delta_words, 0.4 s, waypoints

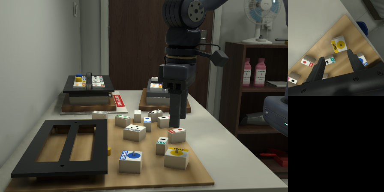R 79 194 620, 0 100 1, -33 1 -94, 56. Base. Camera 308, 1 23 97, 100 -2 0

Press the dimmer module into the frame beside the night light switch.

R down 25 near 14 tipnear 1 ccw 2 B500500500
